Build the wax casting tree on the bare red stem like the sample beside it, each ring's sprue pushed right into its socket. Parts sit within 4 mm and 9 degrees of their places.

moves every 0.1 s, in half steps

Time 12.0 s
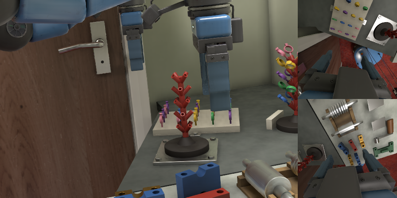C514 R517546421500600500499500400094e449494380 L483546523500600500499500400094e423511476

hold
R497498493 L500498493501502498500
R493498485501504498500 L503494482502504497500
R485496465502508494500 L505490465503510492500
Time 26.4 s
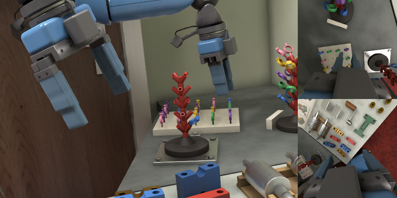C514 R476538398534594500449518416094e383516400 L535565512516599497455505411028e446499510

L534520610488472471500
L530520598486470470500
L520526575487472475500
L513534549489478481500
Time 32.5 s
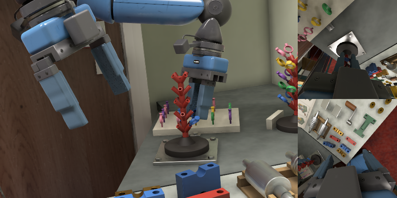C514 R476538398534594500449518416094e383516400 L513570483473595482558500418022e452493502

hold
L500500500
hold
hold
hold
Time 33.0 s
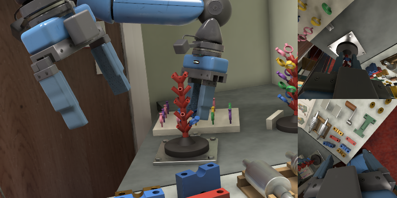C514 R476538398534594500449518416094e383516400 L513570483473595482558500418028e452493502

L507490504
L514480511
L522472521498506496500
L521468530499514490500
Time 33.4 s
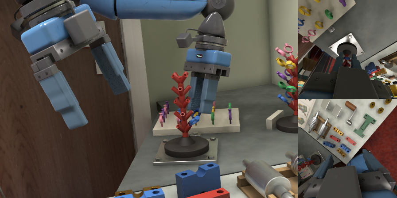C514 R476538398534594500449518416094e383516400 L516567486474595481556499417028e454492503

L513472542500524481500
L499486557501534477500
L483504582506542473500
L471518603508546469500
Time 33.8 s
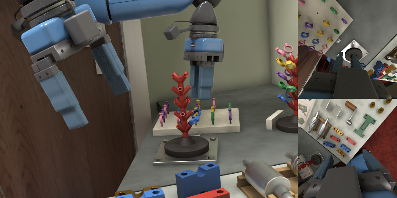C514 R476538398534594500449518416094e383516400 L516564499487598488533493406028e444500507

L464530610511548469500
L460534605512546470500
L462536580511544472500
L471538553509540475500
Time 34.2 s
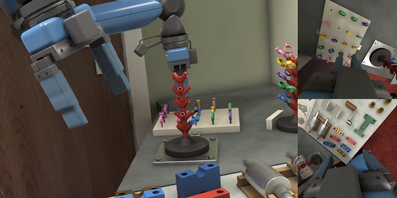C514 R476538399534594500449518416094e383516400 L508571521508600496497496400028e425510512

L481544526508528481500
L489546510503516488500
L496536502
L500524500
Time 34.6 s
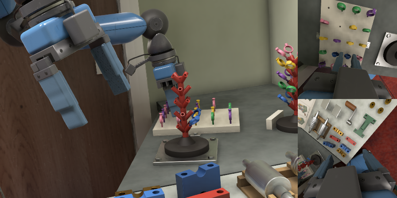C514 R476538398534594500449518416094e383516400 L506580524517598497483500402028e417512512

L500512500
hold
hold
hold
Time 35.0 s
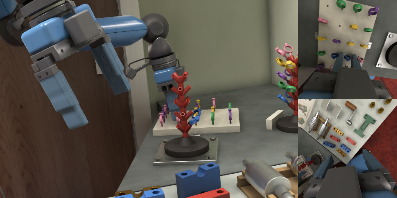C514 R476538398534594500449518416094e383516400 L506581525517598497483500401028e418512512

hold
L500500500500500500493
hold
hold
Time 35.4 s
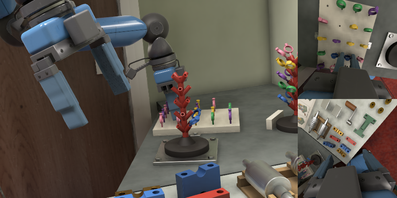C514 R476538398534594500449518416094e383516400 L506581525517598497483500401022e418512512

L500498500
hold
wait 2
L500488500
L501474498
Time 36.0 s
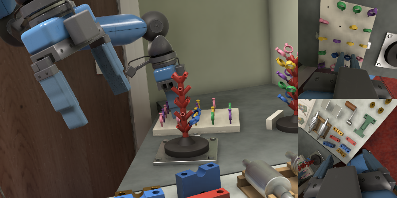C514 R476538398534594500449518416094e383516400 L506579524517598497483500401022e418512512

L502462494502496494500
L503452488506490487500
L503444473509482479500
L499442457511472472500
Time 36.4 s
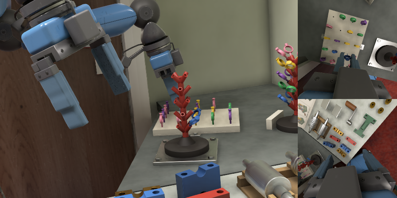C514 R476538398534594500449518416094e383516400 L506568520529596504494506400022e411514510

L489448440513466468500
L477458425515466469500
L466476413514466475500
L458492404509468479500
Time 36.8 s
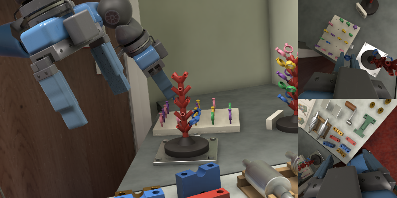C514 R475538398534594500449518416094e383516400 L500561503544586524522515404022e398516507

L456506398505472482500
L460514400501474479500
L473514406501474472500
L486512415503474466500
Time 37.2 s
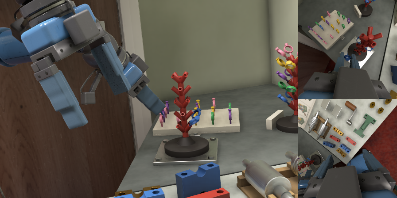C514 R476538398534594500449518416094e383516400 L493563481554576536544511411022e395516506

L501508432505478463500
L511506450504480464500
L518506471502486471500
L520508487501490479500
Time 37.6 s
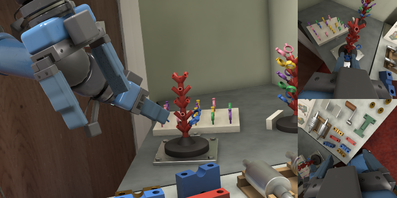C514 R476538398534594500449518416094e383516400 L495565472566560546557502418022e400515500

L517510499502496489500
L511510505
L506508506
hold
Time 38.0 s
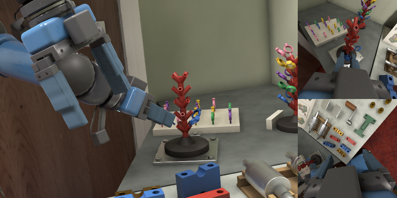C514 R476538398534594500449518416094e383516400 L498566473567557547558501418022e402515498

hold
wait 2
L502502501498498499500
L505504503
L507506504500500500500
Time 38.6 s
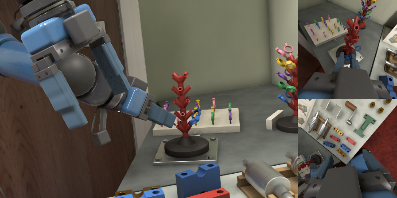C514 R476538398534594500449518416094e383516400 L498567473567557547558500419022e402515498

L507508504
L508510505
L508510505
L506510506
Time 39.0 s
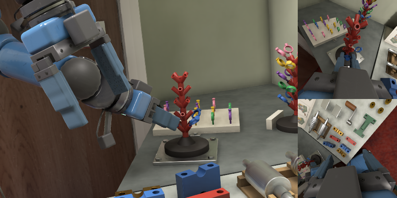C514 R476538398534594500449518416094e383516400 L500569474567557548558500418022e403515498

L504506505
L502504501
hold
L500500500
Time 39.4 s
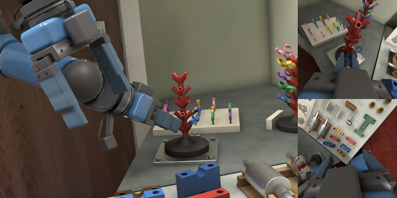C514 R476538398534594500449518416094e383516400 L500570474567557548558500419022e404515497

hold
L500500500500500500506
hold
hold
hold
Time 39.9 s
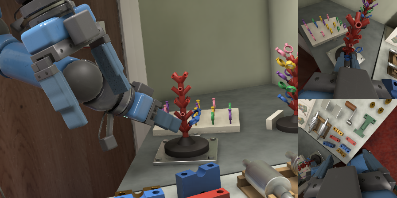C514 R476538398534594500449518416094e383516400 L500570474567557548558500419022e404515497

hold
hold
hold
hold
L493490496
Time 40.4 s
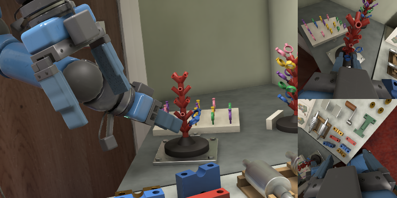C514 R476538398534594500449518416094e383516400 L500570474567557548558500419028e404515497

L485480490
L473470490498504506500
L467464495497510512500
L471468515495518518500
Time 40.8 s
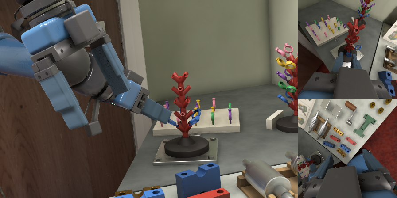C514 R476538398534594500449518416094e383516400 L495563473565562543553502415028e399516501

L476476537494524527500
L486484562493526533500
L500492581494528534500
L515502595497526534500
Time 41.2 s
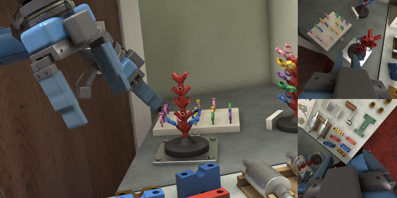C514 R475537399534594500449518416094e383516400 L493561488555579527533509406028e390516509

L524510603498524532500
L532518609498524529500
L538526615498526529500
L540534614495530530500
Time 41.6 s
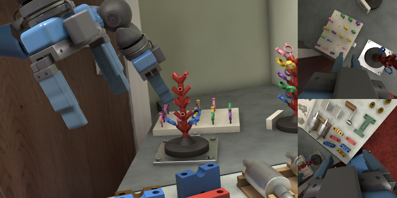C514 R476538398534594500449518416094e383516400 L500565512539591515512511401028e396516507

L539540609490532530500
L532542594489530528500
L522540573490528527500
L513540549492524519500
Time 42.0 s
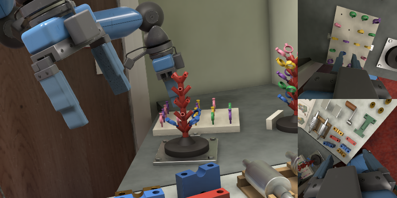C514 R476538399534594500449518416094e383516400 L507575531521598500488503401028e415513513

L506536528495516511500
L501530513497506505500
L501520503499502502500
L497512501
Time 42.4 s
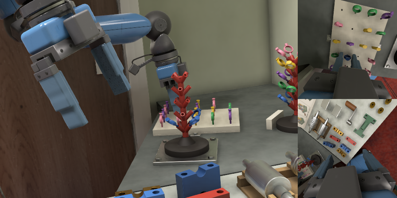C514 R476538398534594500449518416094e383516400 L507581534517599497483500402028e421511516

hold
L500500500
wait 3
L500498500500500500493
hold
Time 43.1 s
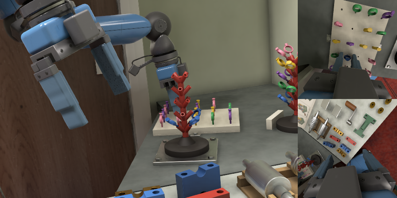C514 R476538398534594500449518416094e383516400 L507581534517599497483500402028e421511516

hold
hold
hold
hold
L500488500
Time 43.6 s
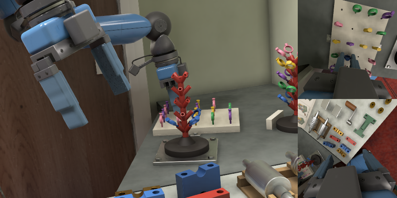C514 R476538398534594500449518416094e383516400 L507581534517599497483500402022e421511516

L498476499
L497462493499502497500
L497452486497506493500
L492452471490516486500
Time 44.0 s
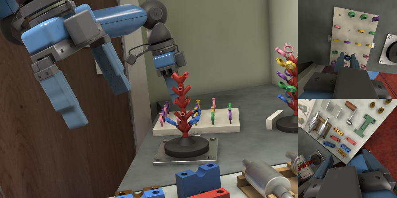C514 R476538398534594500449518416094e383516400 L507572531521598494479499402022e418512515

L489456455484526477500
L483464439482534469500
L480470428478538464500
L479476422476540463500
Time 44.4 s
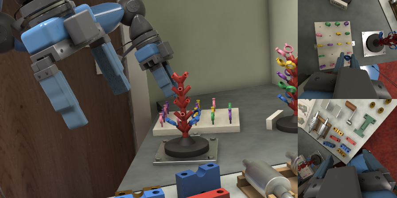C514 R476538398534594500449518416094e383516400 L503564517538588472453493412022e406515512

L480480420476540463500
L481484419476540463500
L483488420476540463500
L486496422478536467500
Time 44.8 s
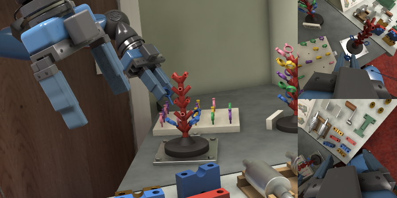C514 R476538398534594500449518416094e383516400 L499561500548568445427496431022e395516509

L491504430482530472500
L501516443488520482500
L510524459492512490500
L510520473
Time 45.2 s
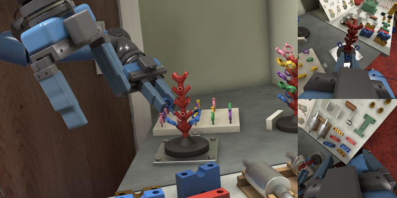C514 R476538398534594500449518416094e383516400 L500565488547558433418500442022e395516509

L507514485
hold
L501502498
L500500500
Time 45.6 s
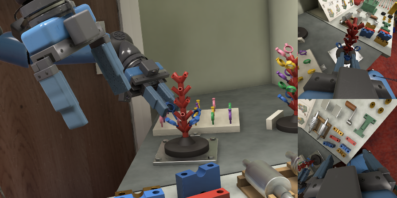C514 R476538398534594500449518416094e383516400 L500566487547558433418500442022e396516509

hold
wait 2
L501502498
L504504498
L506506494
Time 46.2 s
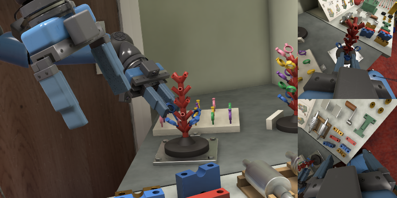C514 R476538398534594500449518416094e383516400 L501567487547558433418500442022e397516509

L505508492
L505510492
L505510492
L504510493
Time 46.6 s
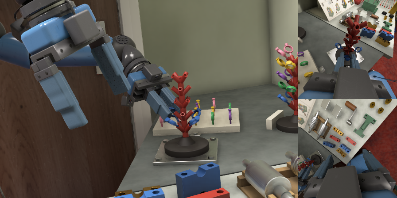C514 R476538398534594500449518416094e383516400 L502569485547558433418500442022e398516509

L502508497
L501504498
hold
hold
L500500500500500500506
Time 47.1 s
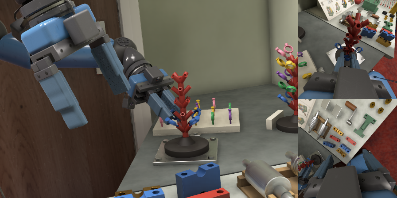C514 R476538398534594500449518416094e383516400 L502570484547558433418500442022e399516509

hold
hold
hold
hold
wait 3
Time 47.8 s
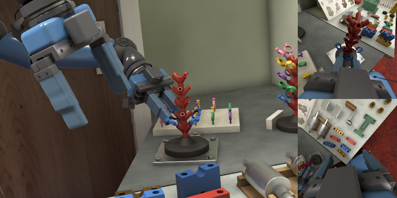C514 R476538398534594500449518416094e383516400 L502570484547558433418500442028e399516509

L496492507
L490482515
L486474525501496503500
L490470534504490505500
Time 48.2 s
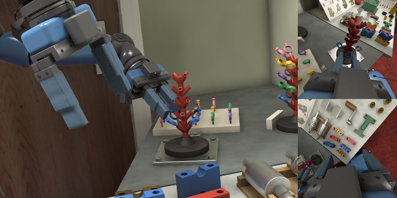C514 R476538398534594500449518416094e383516400 L501567487547558434419499441028e396516509

L507476540506480509500
L525490542509470515500
L548504548510460521500
L569516552514452523500
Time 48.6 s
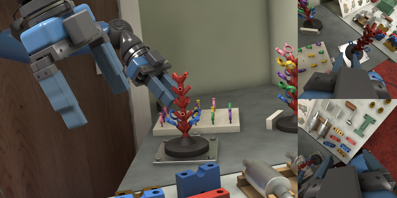C514 R475537398534594500449518416094e383516400 L506564497553568449434495425028e397516509

L578528553516448523500
L577532550515448521500
L565534542514452519500
L550536533514460516500
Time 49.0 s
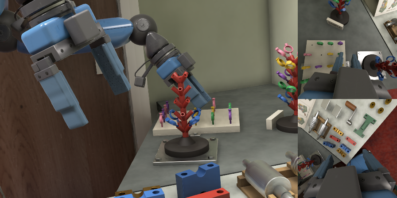C514 R476538398534594500449518416094e383516400 L522571508555581479468497405028e411514510

L531538522508472513500
L516538513505482508500
L506530506502490504500
L500520500
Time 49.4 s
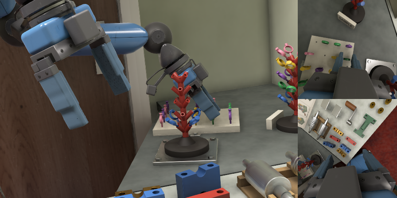C514 R476538398534594500449518416094e383516400 L527579511552585491483500401028e419512510

L498510499
hold
L500500500
hold
L500500500500500500493
hold
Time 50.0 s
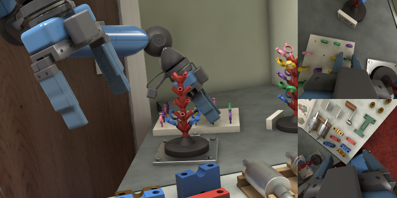C514 R476538398534594500449518416094e383516400 L527580511552585491483500401028e419512510

hold
hold
hold
hold
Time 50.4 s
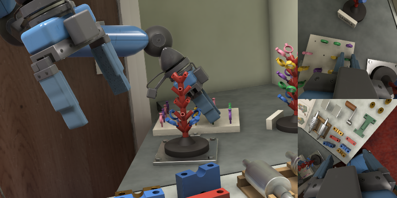C514 R476538398534594500449518416094e383516400 L527580511552585491483500401022e419512510

L500488500
L500476500
L499464494502500504500
L501456484502500511500
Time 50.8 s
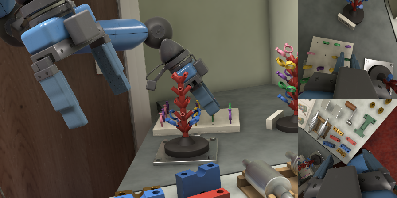C514 R476538398534594500449518416094e383516400 L527574510550586492483500401022e418512510

L503452466503500521500
L503454447504502531500
L503454428505502544500
L500454415507500552500
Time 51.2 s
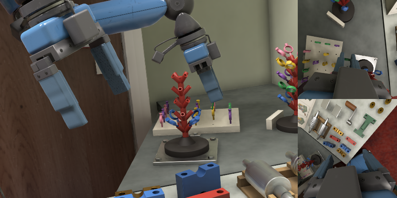C514 R476537398534594500449518416094e383516400 L528564497525597495483499402022e430508506

L494456410509500556500
L484464414510500554500
L477474428508500546500
L475486446507500538500
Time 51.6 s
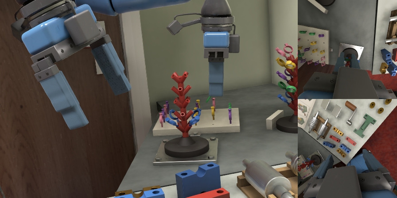C514 R476538398534594500449518416094e383516400 L524558480488599502483500401022e451493496

L472498465504500527500
L471508482502500516500
L477514495500500507500
L486512500
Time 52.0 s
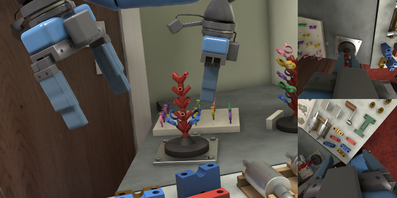C514 R476538398534594500449518416094e383516400 L519559477478597504483500401022e455489493

L493506500500500500500
L497502501
L500500500
hold
hold
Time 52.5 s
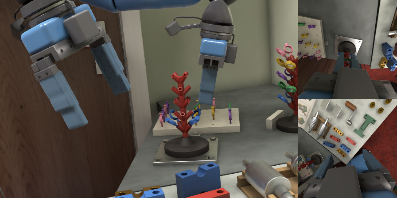C514 R476538398534594500449518416094e383516400 L518560477478597504483500401022e454489493

hold
L497502501
L496504500
L493508500
L492508502
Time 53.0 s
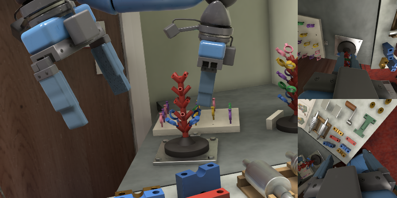C514 R476538398534594500449518416094e383516400 L517561477478597504483500401022e454490493

L489510502
L489510502
L492510502
L494508501
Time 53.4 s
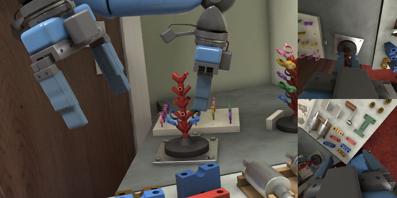C514 R476538398534594500449518416094e383516400 L515563477478597504483500401022e452492493

hold
hold
L498500499500500500506
hold
hold
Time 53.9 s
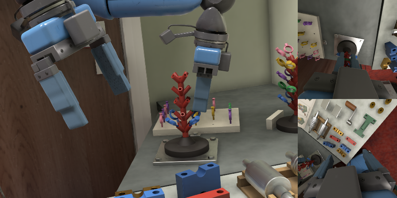C514 R476538398534594500449518416094e383516400 L515564477478597504483500401022e451492493

hold
hold
hold
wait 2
L509492501
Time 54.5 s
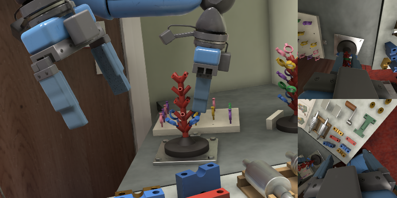C514 R476538398534594500449518416094e383516400 L515564477478597504483500401028e451492493

L518482498
L529476495498500496500
L538474496495498490500
L541484510492498483500
